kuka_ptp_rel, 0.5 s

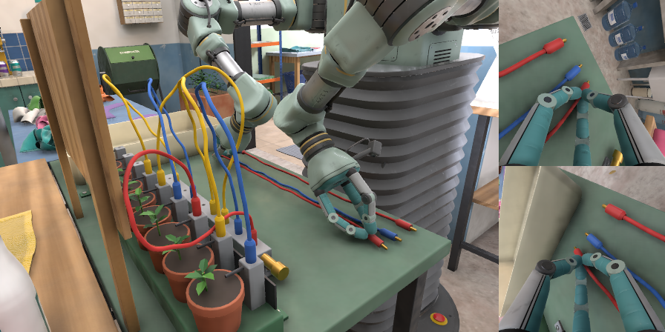R joints 95 12 -134 111 -135 116 150, 400 -238 28, 3 -73 -68, -2 68 -73, 1, tips 0 -7 146, 8 3 147, -9 4 147. L joints 94 14 -134 111 -136 117 150, 397 247 23, 1 73 -68, 0 68 73, 2, tips 0 8 146, 9 -4 147, -9 -3 147. Torso joints 330. Base. Camera 826 552 348, -51 -77 -38, -82 57 -5

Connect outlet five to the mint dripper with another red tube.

R: PTP_REL {A1 7.46, A2 22.38, A3 17.39, A4 7.60, A5 8.67, A6 -9.28, A7 -1.88}
R: GRIP(0.0)
L: PTP_REL {A1 4.05, A2 19.99, A3 17.02, A4 8.18, A5 5.84, A6 -10.54, A7 1.57}
L: GRIP(0.0)
